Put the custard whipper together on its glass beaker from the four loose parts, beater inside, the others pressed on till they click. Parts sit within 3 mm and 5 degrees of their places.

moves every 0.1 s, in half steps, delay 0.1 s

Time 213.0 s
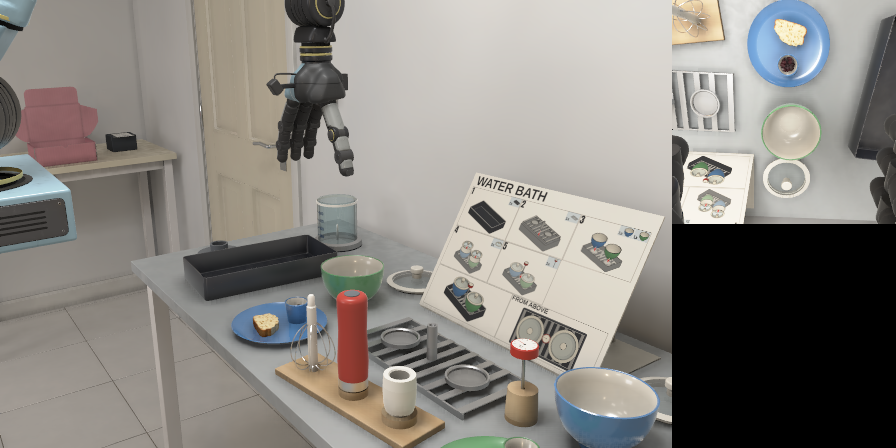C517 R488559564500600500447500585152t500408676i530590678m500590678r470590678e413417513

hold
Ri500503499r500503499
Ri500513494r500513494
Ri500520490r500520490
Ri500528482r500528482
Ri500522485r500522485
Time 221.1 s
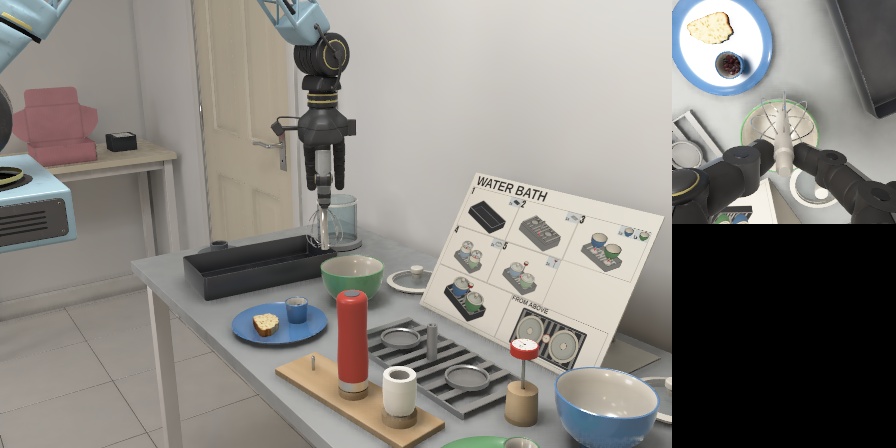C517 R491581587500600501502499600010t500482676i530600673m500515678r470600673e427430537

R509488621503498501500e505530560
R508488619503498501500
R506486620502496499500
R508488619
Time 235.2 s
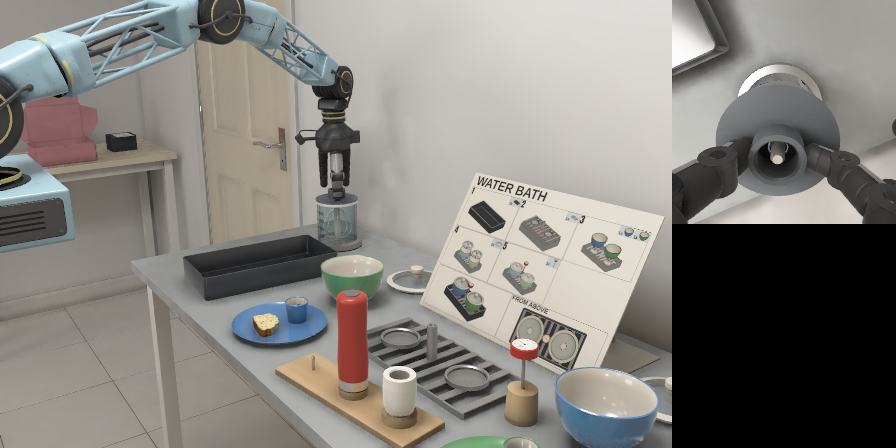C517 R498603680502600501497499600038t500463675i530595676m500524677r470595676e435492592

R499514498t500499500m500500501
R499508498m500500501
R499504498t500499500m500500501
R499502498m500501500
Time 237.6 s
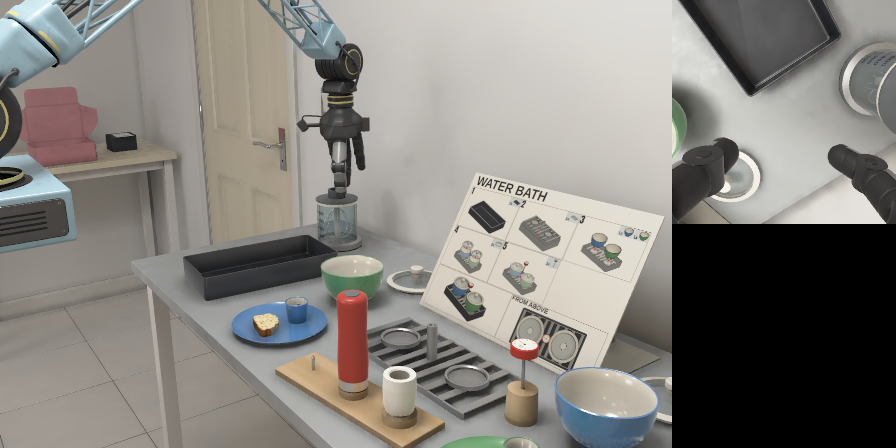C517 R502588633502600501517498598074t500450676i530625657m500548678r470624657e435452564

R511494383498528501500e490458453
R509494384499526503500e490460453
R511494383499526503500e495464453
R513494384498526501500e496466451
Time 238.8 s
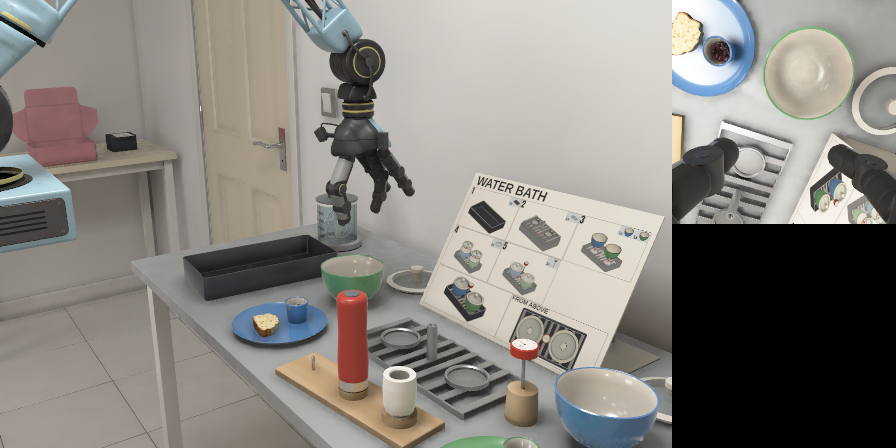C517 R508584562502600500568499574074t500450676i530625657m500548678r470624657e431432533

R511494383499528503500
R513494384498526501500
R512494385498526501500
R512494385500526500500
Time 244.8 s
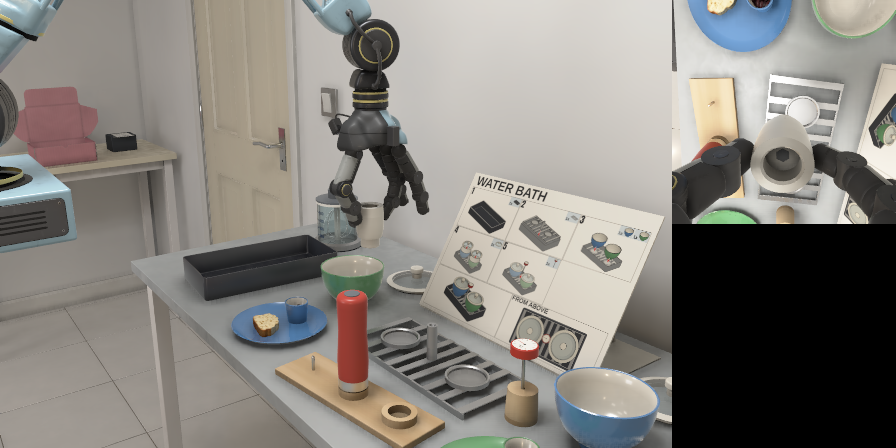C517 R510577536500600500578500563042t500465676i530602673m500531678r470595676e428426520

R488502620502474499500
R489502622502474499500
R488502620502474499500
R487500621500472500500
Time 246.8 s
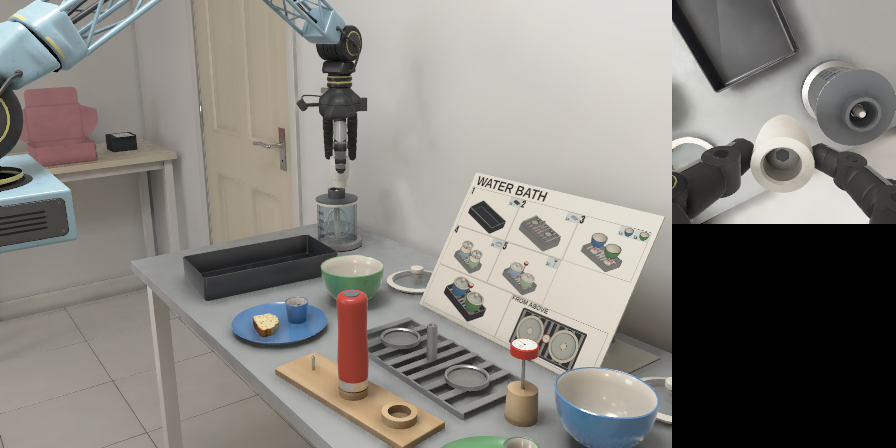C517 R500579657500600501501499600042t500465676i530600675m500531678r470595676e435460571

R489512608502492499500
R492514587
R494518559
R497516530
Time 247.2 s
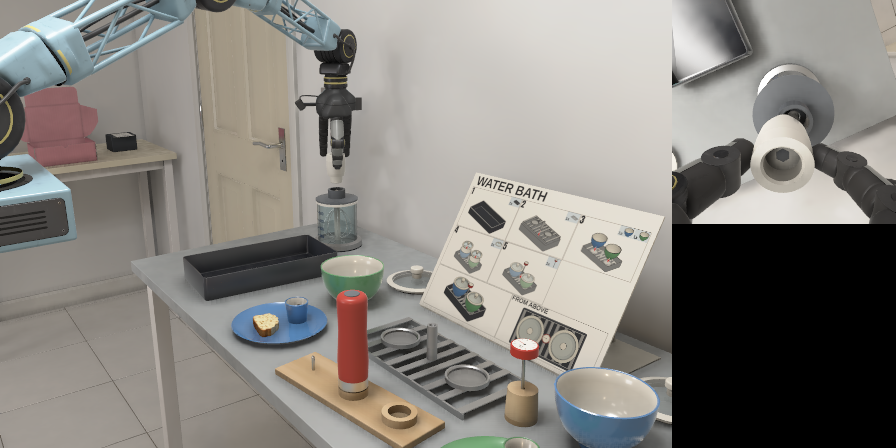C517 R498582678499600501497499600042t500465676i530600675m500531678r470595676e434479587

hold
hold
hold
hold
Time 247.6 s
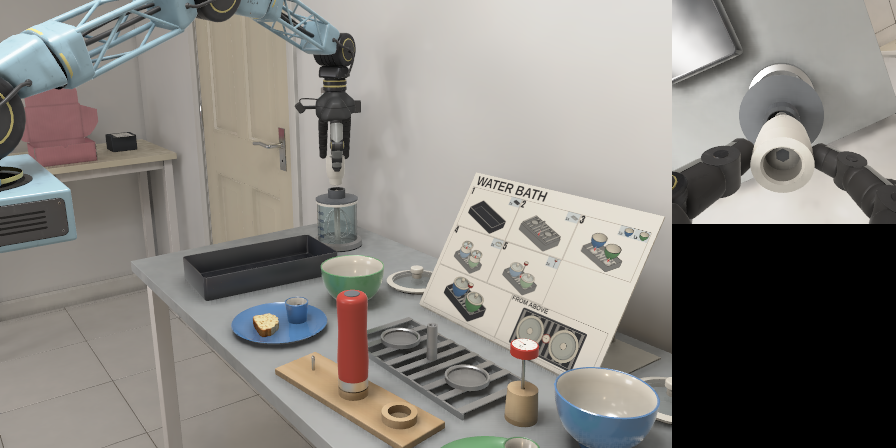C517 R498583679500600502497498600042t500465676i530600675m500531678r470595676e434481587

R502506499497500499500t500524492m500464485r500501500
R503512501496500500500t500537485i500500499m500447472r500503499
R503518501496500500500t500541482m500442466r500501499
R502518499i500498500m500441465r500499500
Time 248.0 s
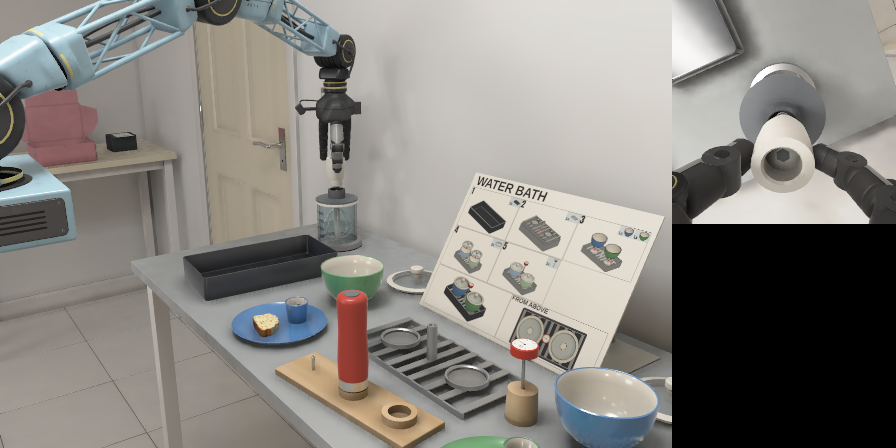C517 R498585680500600500497500600041t500466675i530599674m500531678r470596676e434484589

R501518497t500541482i500496502
R499518498i500496502
R500522500
R500524500
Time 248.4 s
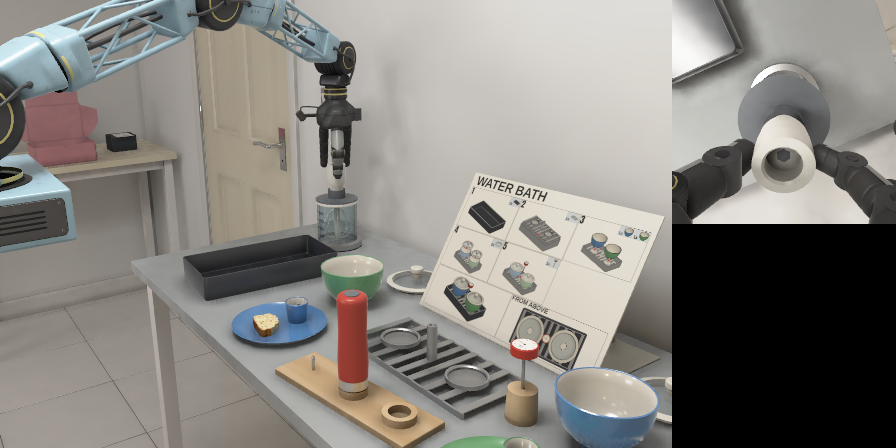C517 R498589679500600500497500600041t500466675i530596676m500531678r470595676e434485589

R500524500
R500524500
R500532500
R500538500
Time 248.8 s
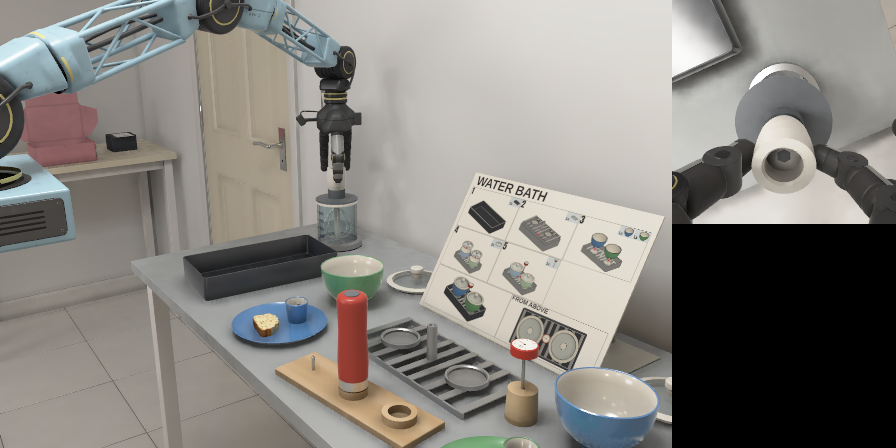C517 R498591679500600500497500600041t500467675i530595676m500531678r470595676e435487590

R500538500
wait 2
R499528503t500521494m500466488
R499520503t500499500m500499501
R499514503m500500501
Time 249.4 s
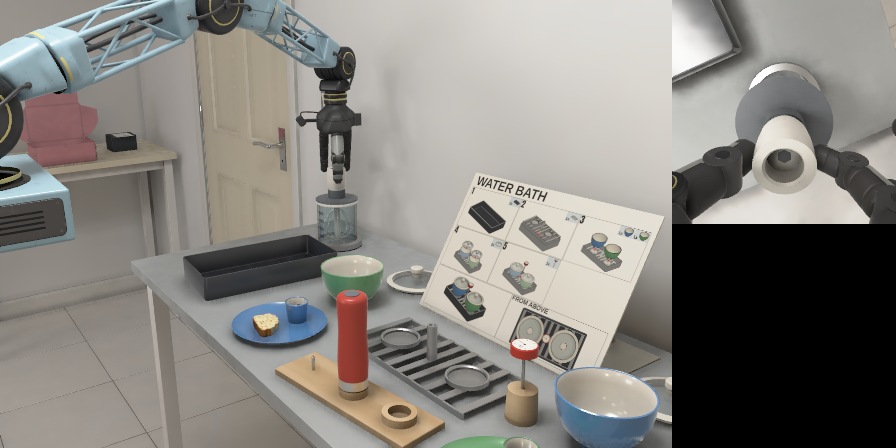C517 R498592679500600500497500600041t500467675i530595676m500531677r470595676e435487590

R500508500m500501500
R500498500t500501500
R498492501t500501500m500500499
R498494501t500497500i500502499m500504500r500502499
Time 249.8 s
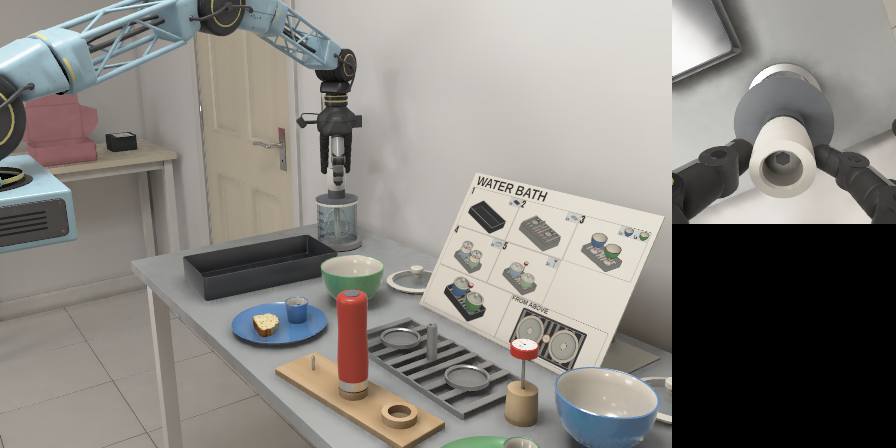C517 R498593679500600499497501600046t500464675i530595676m500533678r470595676e435487590

Rt500491500i500515492m500510500r500514493
Rt500486500i500520489m500513500r500520489
Rt500486500i500520488m500511500r500519488
Rt500492501i500515489r500516489
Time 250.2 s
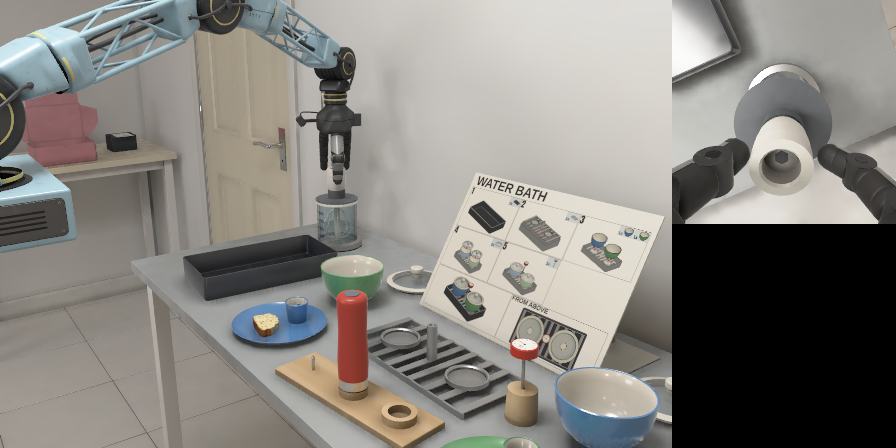C517 R498592680500600500497500600061t500457675i530607670m500541678r470607670e435487590

Rt500498501r500511491
R502492499t500501500i500505495m500501500
R502478499t500502500i500505496r500504497
R501456493
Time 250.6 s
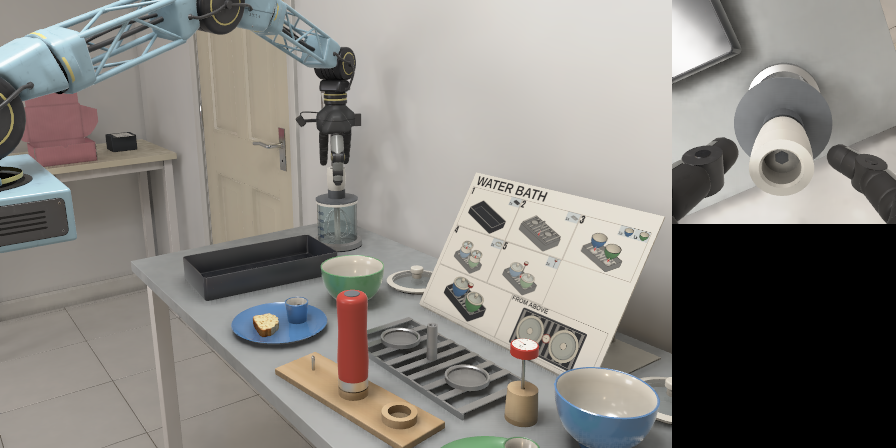C517 R498592680500600500497500600074t500450676i530620662m500547678r470622659e435487590

R499432480
R501426453i500505496
R502442419
R502466392i500502498
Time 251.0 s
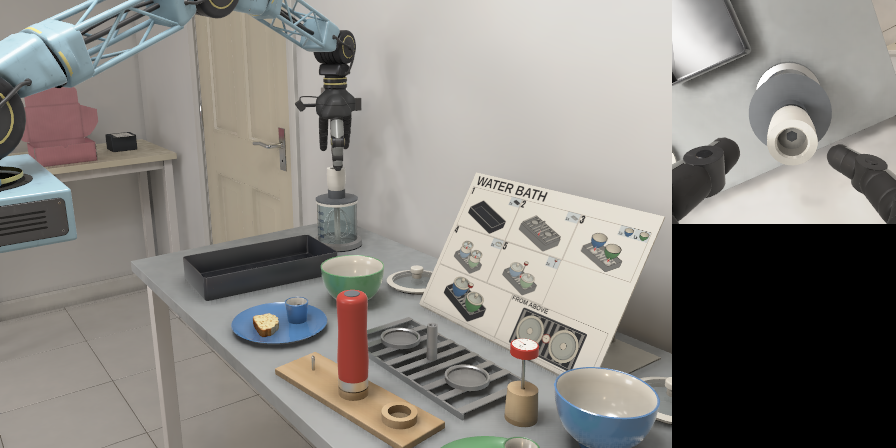C517 R498579674500600500497500600073t500451676i530623658m500547678r470625657e434471582

R502482383
R501492381
R504500382
R504504382
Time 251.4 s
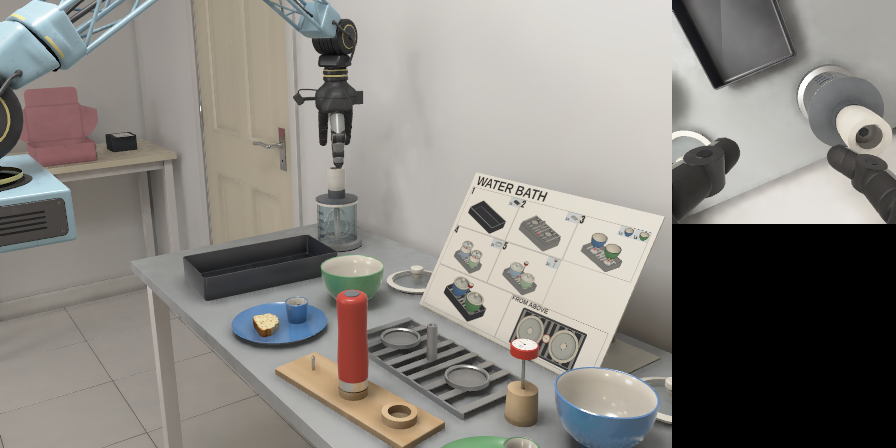C517 R498575650500600500497500600073t500451676i530625657m500547678r470625657e433453567

R504504382
R501504381
R501504381
R504504382
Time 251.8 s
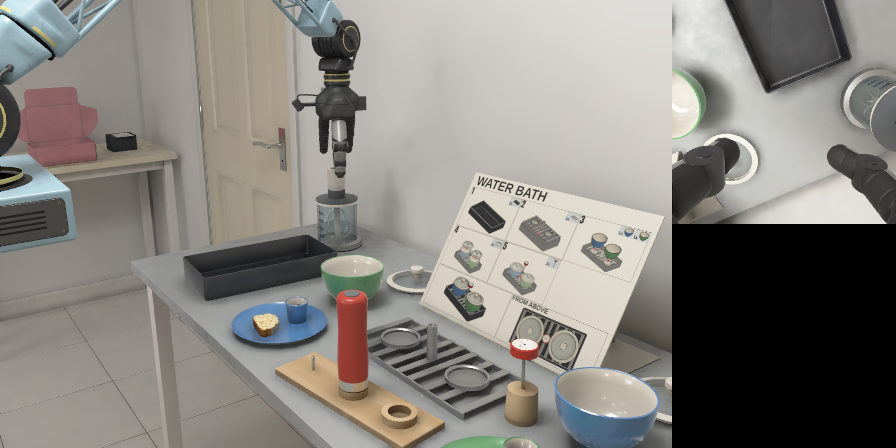C517 R499576626500600500497500600073t500451676i530625657m500547678r470625657e432442553

R504504382
R502504383e490464445
R502504383e488466445
R502504383
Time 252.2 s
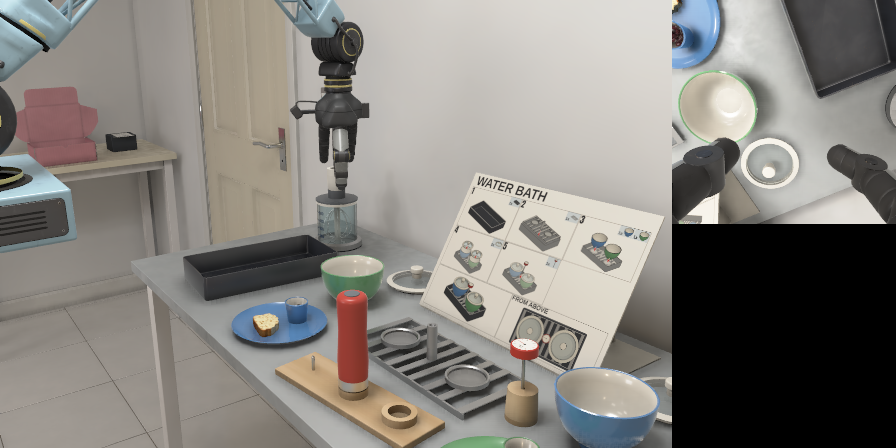C517 R499577602500600500497500600073t500451676i530625657m500547678r470625657e430435541

R504504382
R504504382
R502504383
R502504383
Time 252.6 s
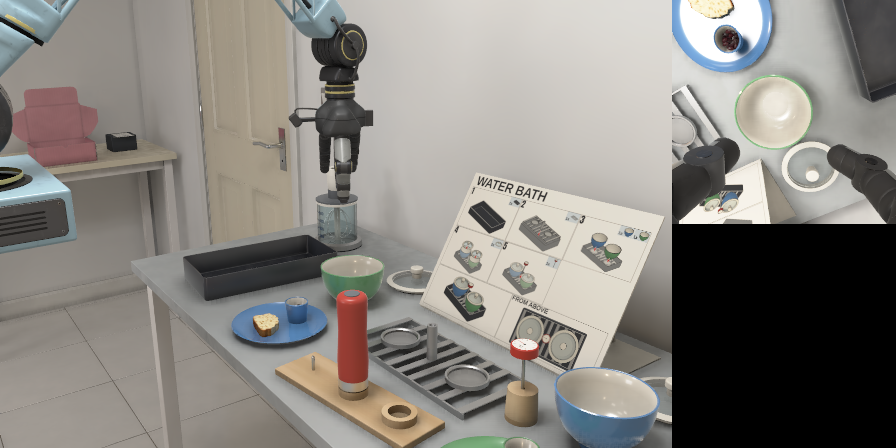C517 R499578581500600500497500600073t500451676i530625657m500547678r470625657e429430532

R502504383
R502504383500500500500
R502504383
R502504383
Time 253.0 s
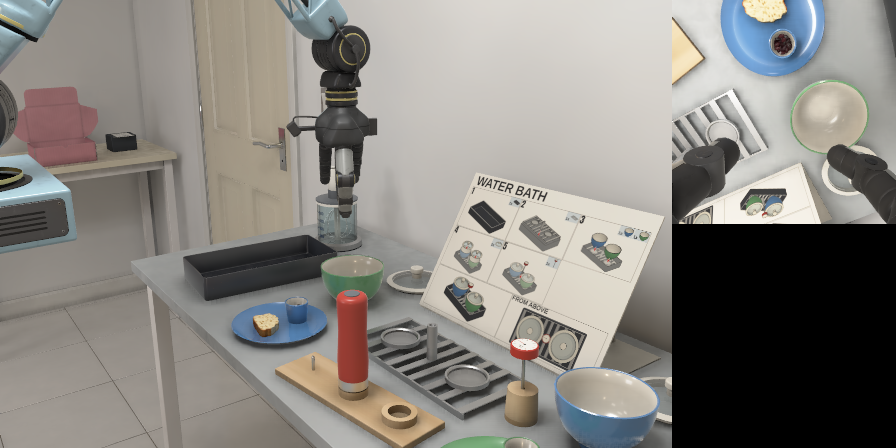C517 R499579557500600500497500600073t500451676i530625657m500547678r470625657e428426520

R502504383
R502506383
R504504384
R502504383
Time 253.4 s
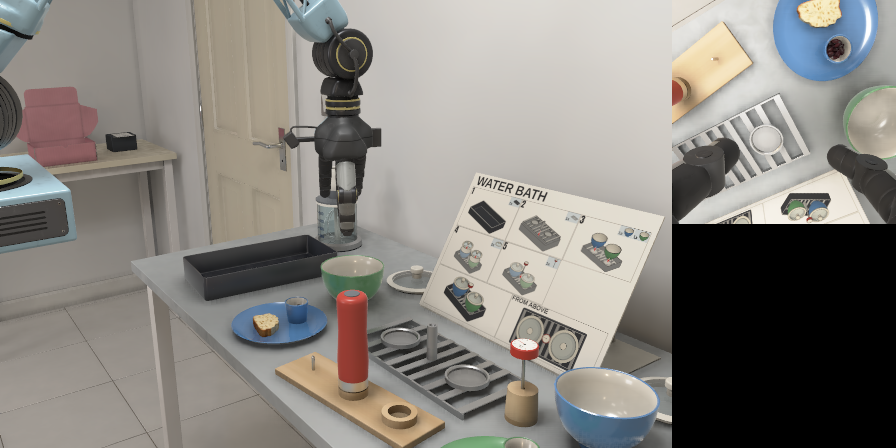C517 R499580530500600500496500600073t500451676i530625657m500547678r470625657e426423506

R502504383
R502506383
R502508383
R502510387
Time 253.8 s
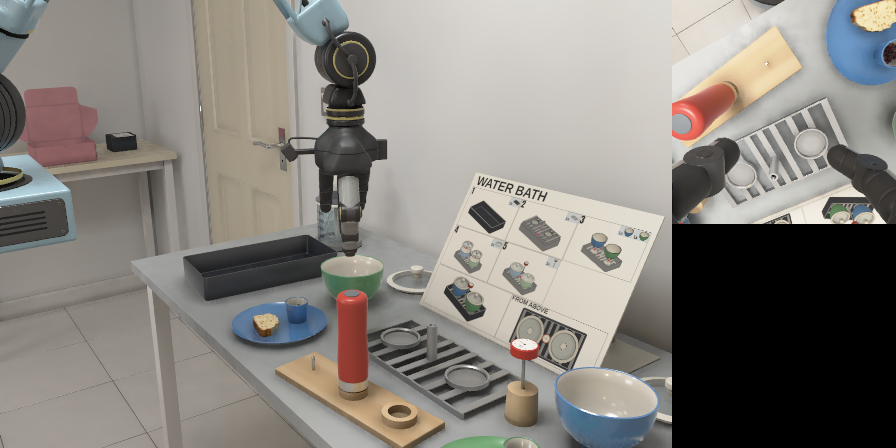C517 R499581506500600500497500600073t500451676i530625657m500547678r470625657e426423495

R504512395500500500500
R503516416
R502518445
R500516473
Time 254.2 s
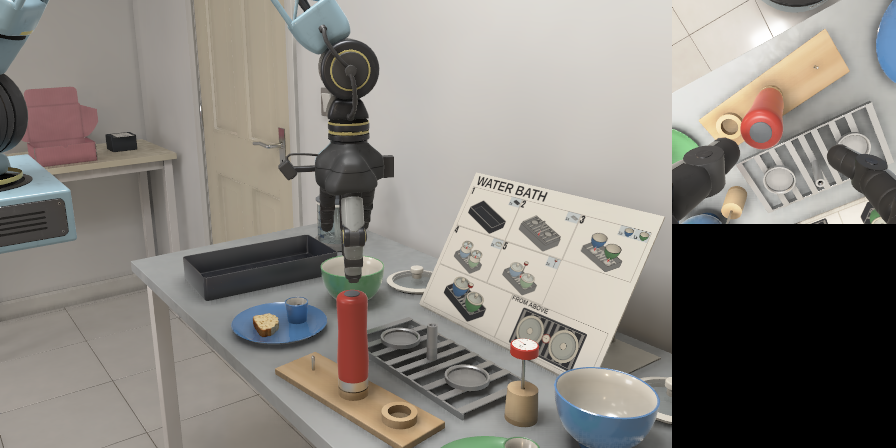C517 R500583488500600501496499600073t500451676i530625657m500547678r470625657e426424487

R500508491
hold
hold
hold
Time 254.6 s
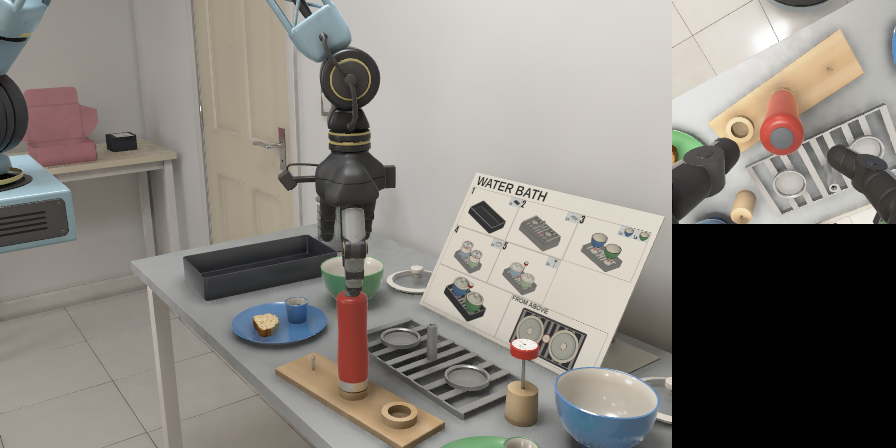C517 R500586484500600500496500600073t500451676i530625657m500547678r470625657e428425485

R500514500t500502500m500498500
R502528499t500505500m500495500
R504542498
R504546498t500505500m500495500
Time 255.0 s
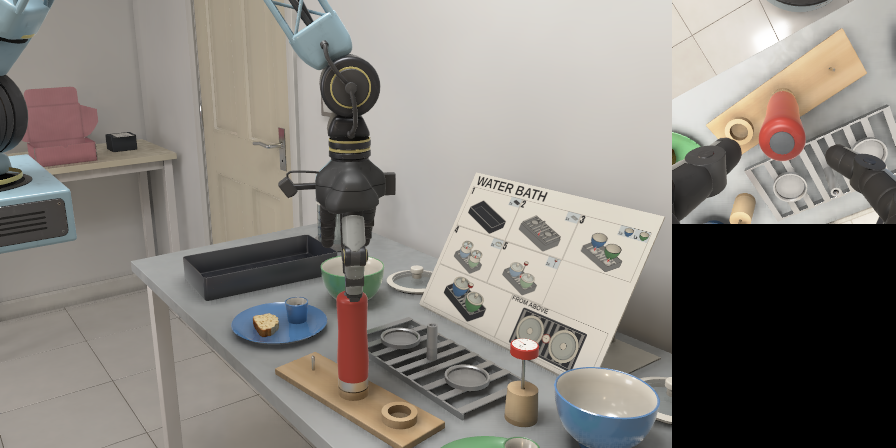C517 R500589484500600500496500600068t500453676i530625657m500544678r470625657e430427485

R500548500t500505500m500495500
R500542500500500500500t500505500m500495500
R500536500t500505500m500495500
R500530500t500505500m500495500
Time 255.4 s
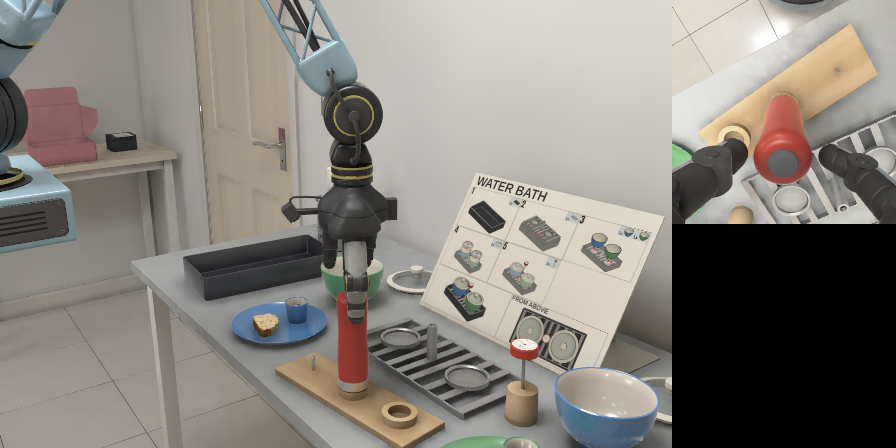C517 R500598484500600500496500600057t500458676i530625657m500539678r470625657e436432484

R498518501t500505500m500495500
Rt500505500m500495500
Rt500505500m500495500
Rt500505500m500495500
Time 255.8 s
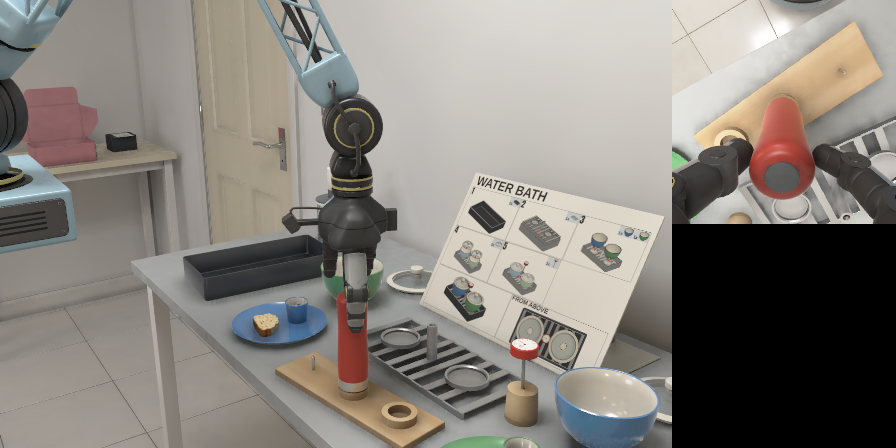C517 R500601484500600500496500600045t500464676i530625657m500533678r470625657e439434484

Rt500501500m500495500
Rt500505499i500499501m500492498r500499501
Rt500514496i500494505m500479493r500496503
R500492500t500523492i500493506m500468487r500493506
R500478500t500525492i500493506m500465486r500493506
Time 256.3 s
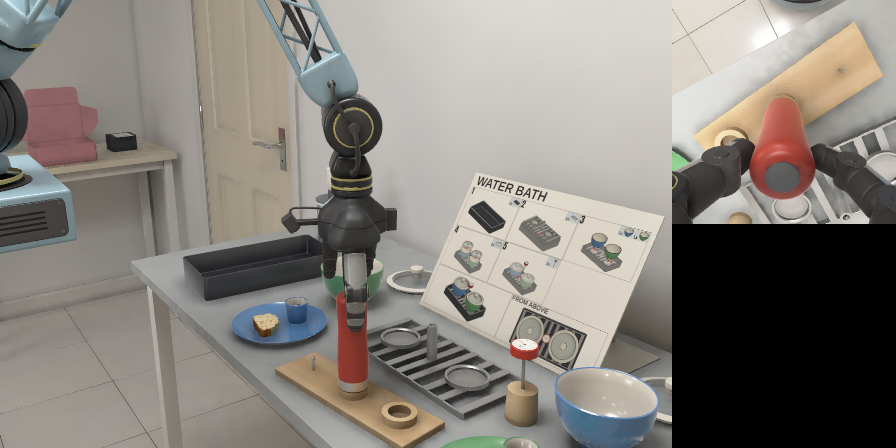C517 R500602484500600500496500600041t500465676i530622660m500530678r470622659e439434484

R499456512t500525492i500492506m500464486r500492506
R499436534i500492506r500492506
R498428564i500492506m500464485r500492506
R498436590i500492505r500492505
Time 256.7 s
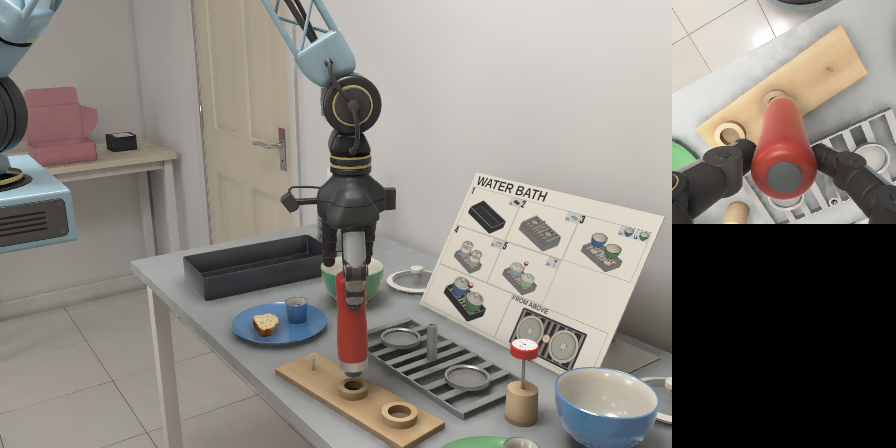C517 R500591490500600500496500600040t500467675i530612668m500530678r470612667e432428488

R498450608i500492505r500492505
R499460614
R497464615i500494503r500494503
R496468616
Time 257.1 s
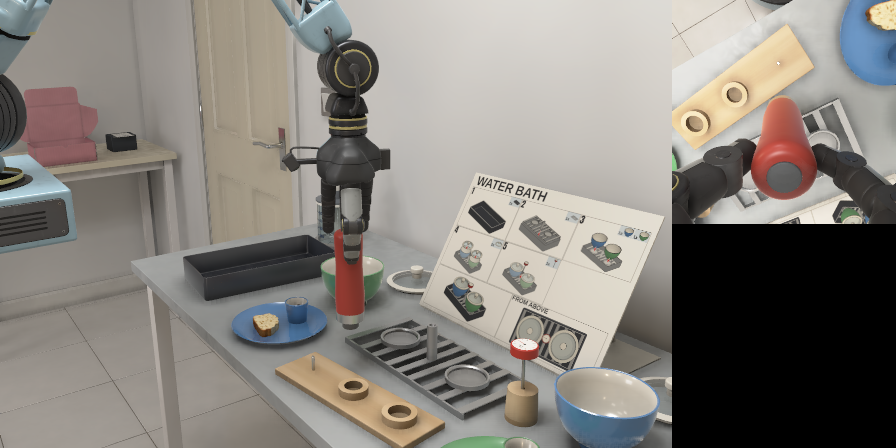C517 R500582513500600500496500600040t500467675i530603672m500530678r470604672e427424499

R496470616i500496502r500495502
R498470617i500496502r500495502
R497468615i500496502r500495502
R497468615
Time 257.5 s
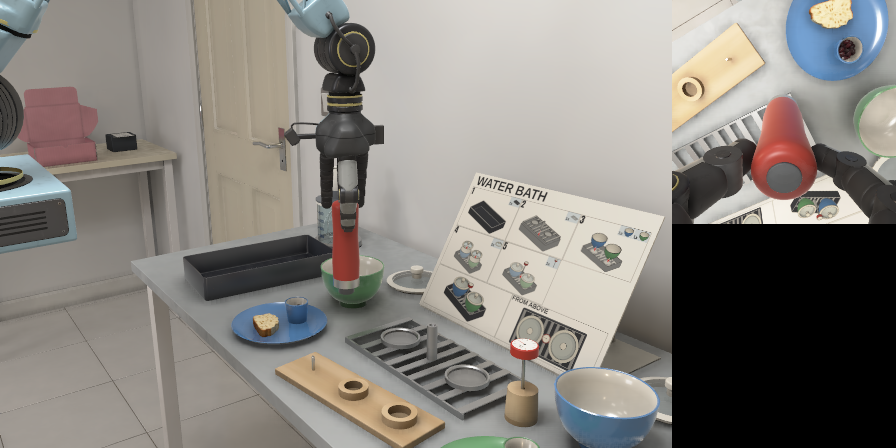C517 R500576537500600500496500600040t500467675i530598675m500530678r470597675e425423510

R497470615
R497470615i500498501r500498501e495504552
R498470617e495506552
R496468616e496508551
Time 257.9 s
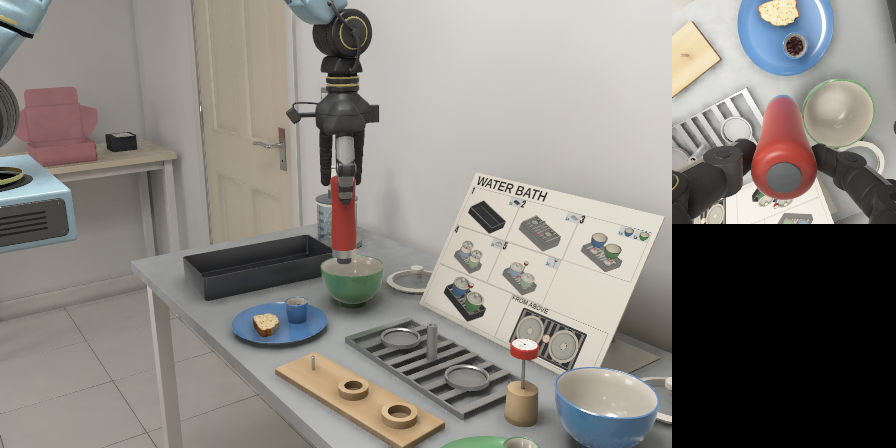C517 R499571557500600500496500600040t500467675i530596676m500530678r470595676e424423517

R496468616
R497468615
R497470615
R497470615
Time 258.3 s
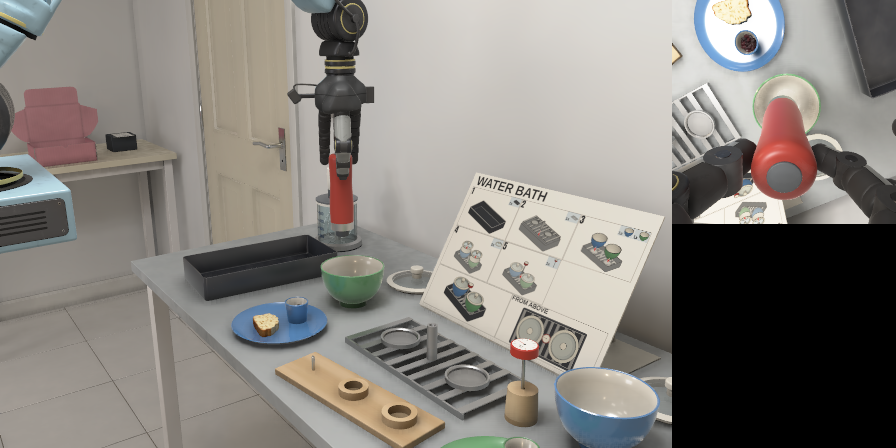C517 R499565581500600500496500600040t500467675i530596676m500530678r470594676e423425528

R497470615
R498470617
R498470617
R498468617502500499500
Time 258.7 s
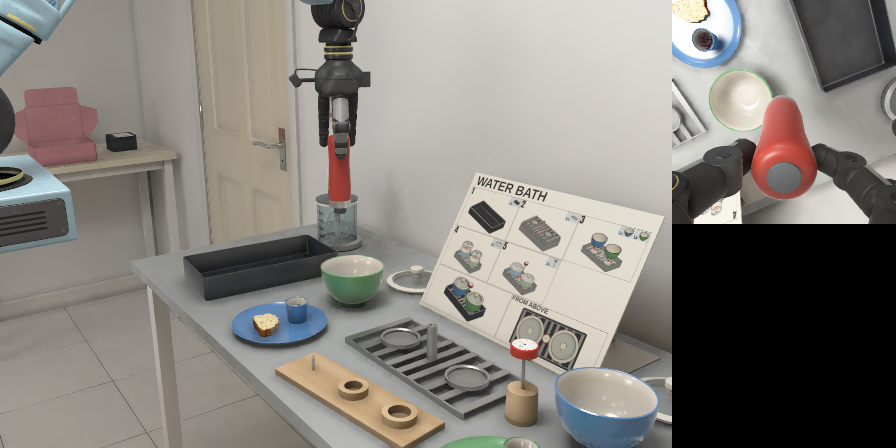C517 R499559608500600500496500600040t500467675i530596676m500530678r470594676e425431541

R496468616
R496470616
R497470615
R497470615
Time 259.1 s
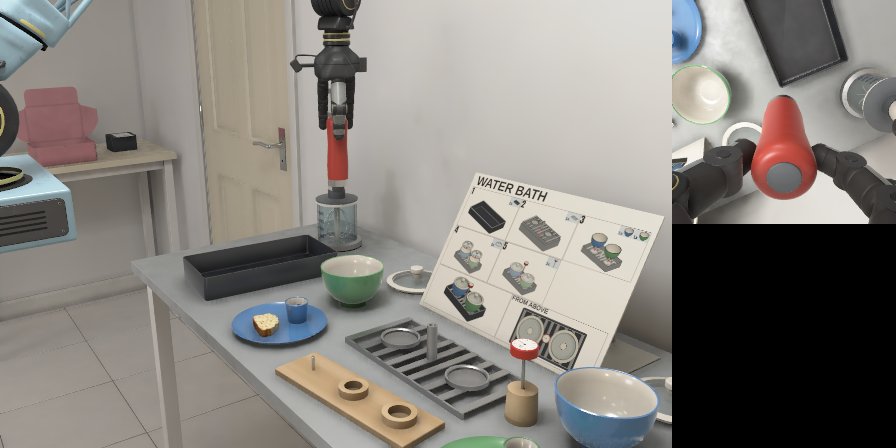C517 R498553632500600500497500600040t500467675i530596676m500530678r470594676e427438553

R497468615
R496470616
R498472617
R498476617
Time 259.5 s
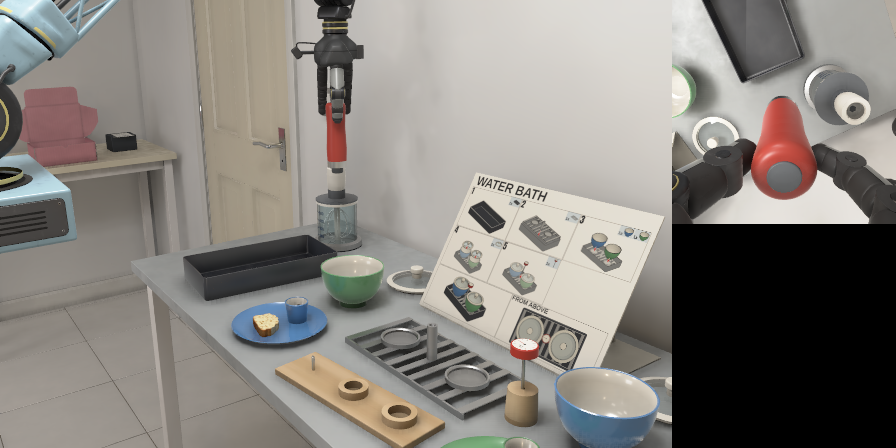C517 R498547656500600500497500600040t500467675i530596676m500530678r470594676e429450567

R496482614
R496494607
R497506584
R501518551
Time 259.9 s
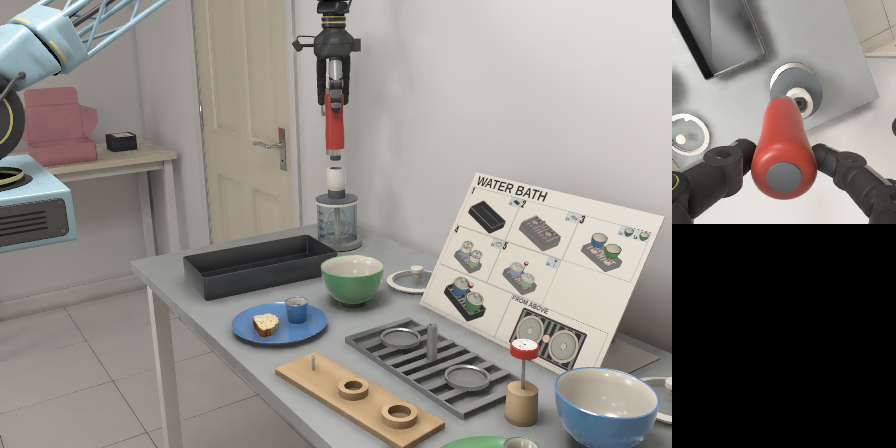C517 R498546675500600500497500600040t500467675i530596676m500530678r470594676e430464580

R501516520504500498500
R500506504
hold
hold
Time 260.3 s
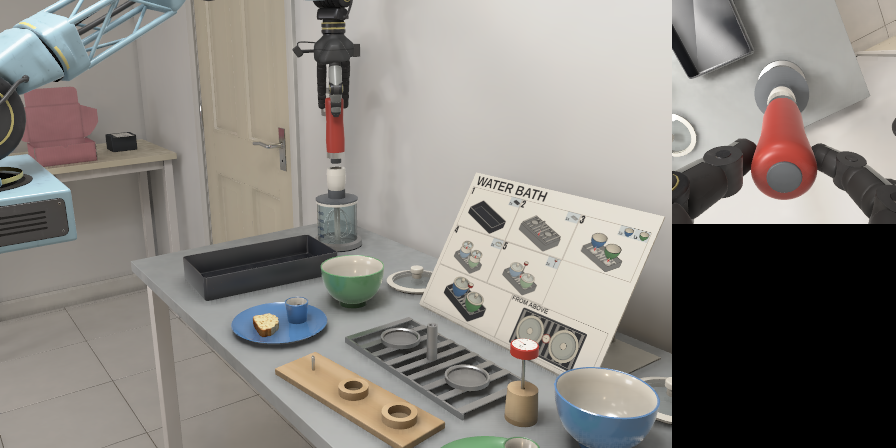C517 R498549680500600501497499600040t500467675i530596676m500530678r470594676e430471585

hold
hold
hold
hold
R499496498
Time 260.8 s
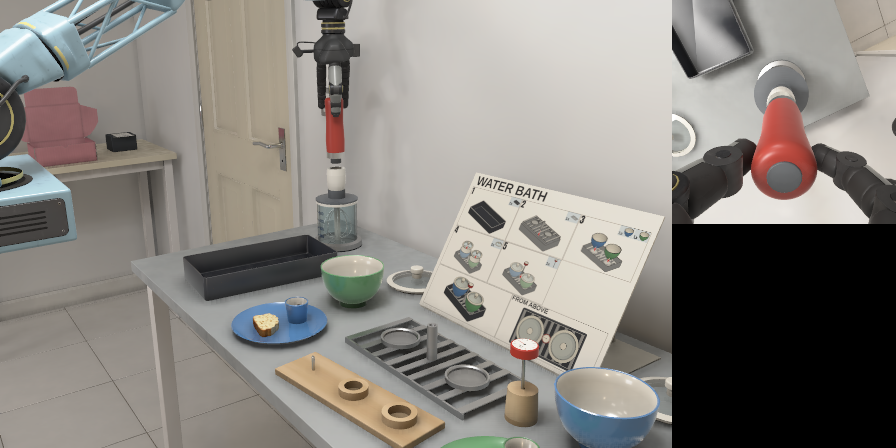C517 R498549680500600502496498600040t500467675i530596676m500530678r470594676e430471585

hold
hold
hold
R501504497499500503500t500528490m500457480r500501500
R502512495500500504500t500539483i500500499m500444467
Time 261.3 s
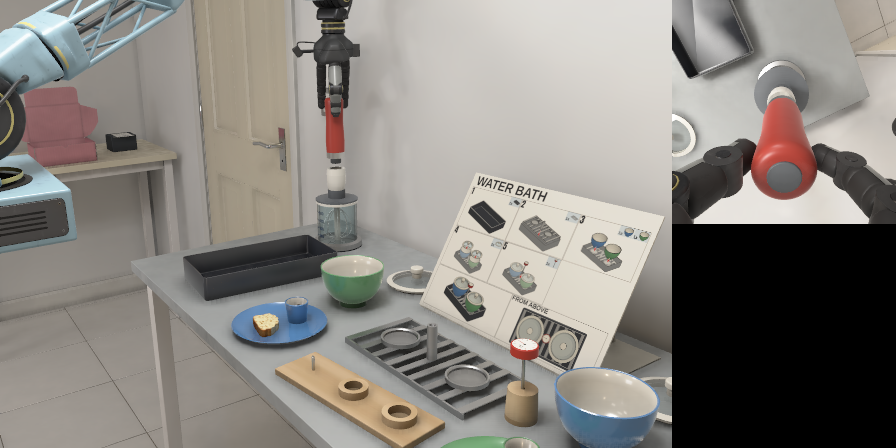C517 R498549680500600502496498600040t500467675i530596676m500530678r470594676e430471585

R503518496t500540481m500442465
R501518497t500541481
R499518498m500441464r500499500
R499522498i500499501
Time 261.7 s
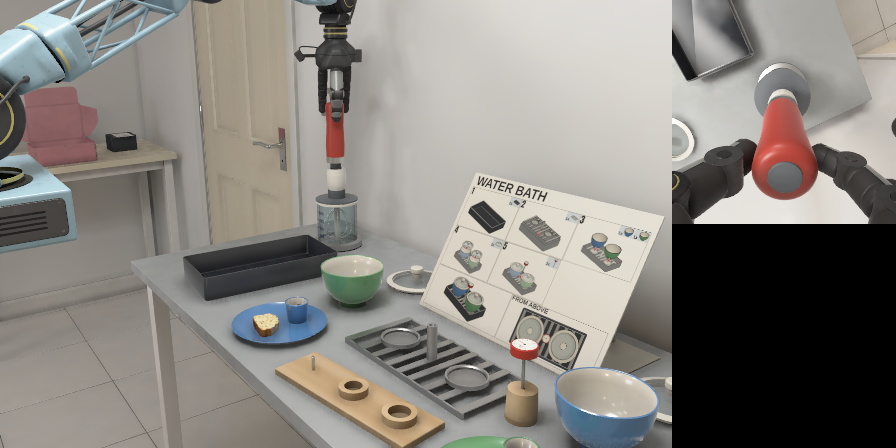C517 R498553679498600502496498600039t500468675i530595676m500530678r470596676e432473585

R501524497
R499524498
R499526498
R500534500
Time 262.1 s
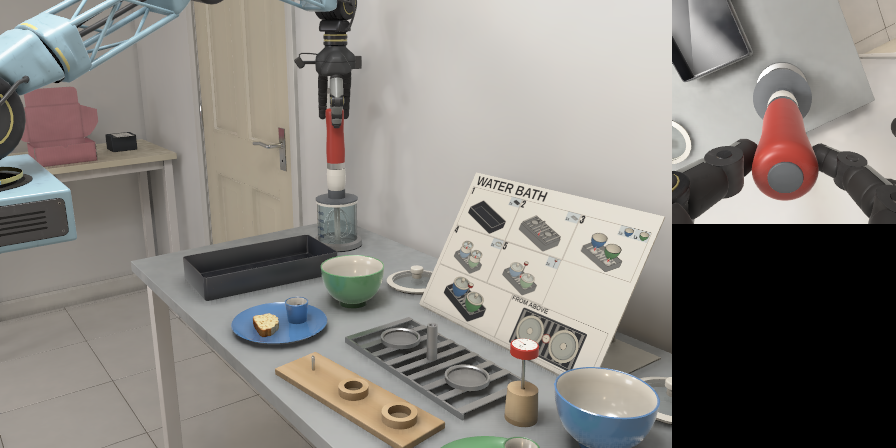C517 R498556679499600502496498600039t500468675i530594676m500530677r470594676e432473585

R500536500
Rm500441465
hold
hold
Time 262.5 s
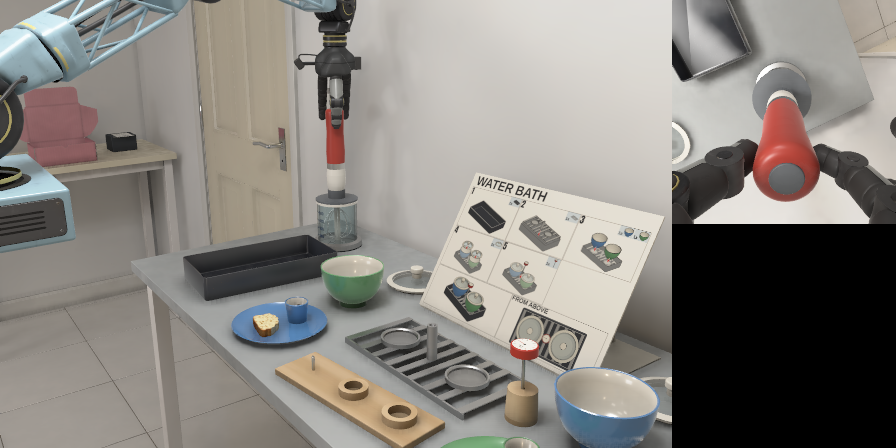C517 R498556679499600503497497600038t500469674i530594677m500531677r470594676e432473584

R500526500t500521493m500466487
R501518502t500499500m500499501
R501512502m500499501
R498506501m500500501
R498498501t500501500
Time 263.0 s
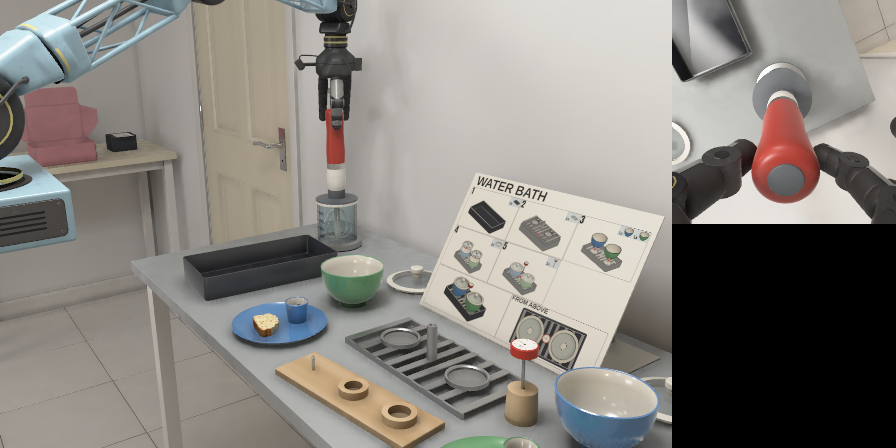C517 R498557679498600502496498600043t500466674i530594677m500533678r470594676e432473585

R497492499t500500499m500500499
Rt500496500i500502499m500504499r500502499
R500494500t500490500i500516492m500509499r500515492
R500484500t500485501i500517491m500512500r500517491
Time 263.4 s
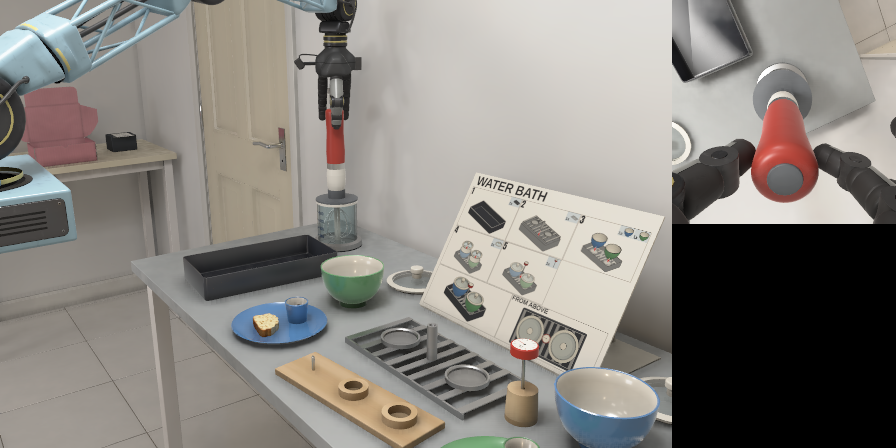C517 R498556679498600502496498600050t500463675i530598675m500536678r470598675e432473585

R500466500t500485501i500516490m500512500r500517490
R498436496t500487501i500513491m500511500r500515489
R494416492t500488500i500513490m500511500r500513490
R479422472t500488500i500510492m500512500r500510492e492442466
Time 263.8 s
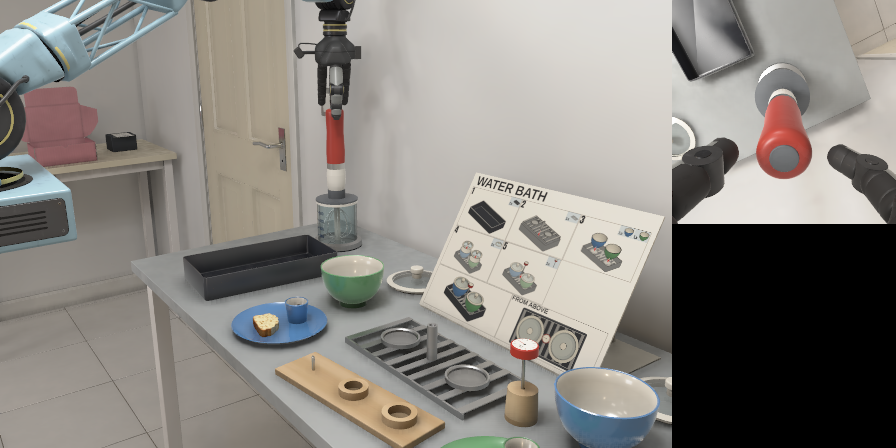C517 R498547679499600502496498600077t500448676i530617664m500549678r470616663e431472584

R464444451t500488500i500505495m500512500e496414435
R453462434t500488500i500505496m500512500e495400418
R445474427t500488500m500511500e483400417
R445486431t500490500i500503497m500509500r500501499
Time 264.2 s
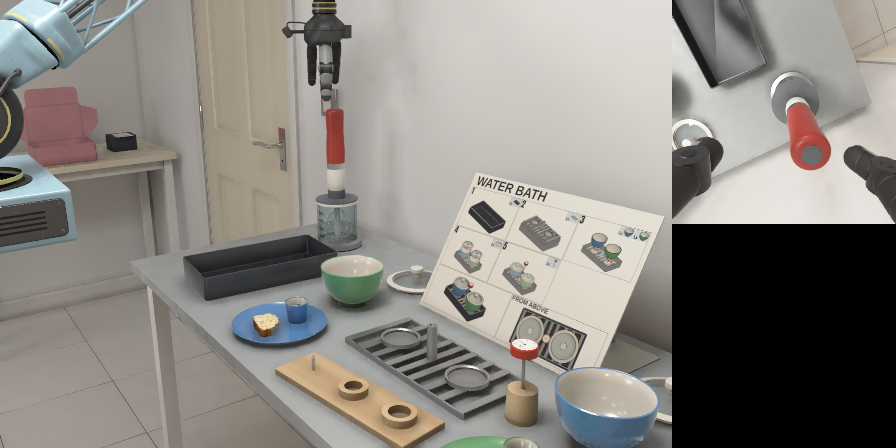C517 R489536667499600502497498600108t500434676i530622660m500565678r470624658e428451569

R458492447i500504496m500506500
R476494465
R490500485i500503497
Rt500499500i500503497
